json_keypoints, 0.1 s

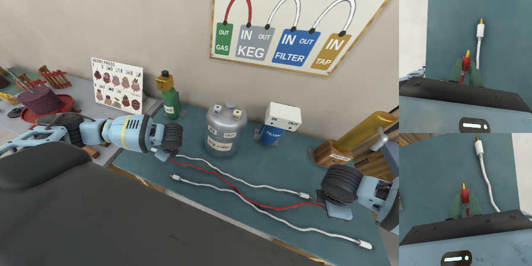R 429 -373 63, 2 -46 -89, -100 -2 -1, 17. L 402 297 57, 2 38 -92, 100 -9 -2, 17. Base. Camera 168 28 605, 60 23 -77, 37 -93 0
{"right": {"points": [426.6, -318.7, 169.6, 447.0, -372.9, 63.0, 410.5, -373.7, 62.6]}, "left": {"points": [399.5, 250.6, 167.5, 420.0, 295.1, 56.5, 383.6, 298.4, 57.1]}, "base": [0.0, 0.0, 0.000]}

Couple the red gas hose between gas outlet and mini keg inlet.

{"right": {"points": [441.7, -288.6, 201.6, 453.9, -332.2, 90.0, 433.7, -332.2, 89.7]}, "left": {"points": [414.5, 262.7, 189.2, 430.6, 308.5, 79.0, 410.8, 312.8, 79.8]}}
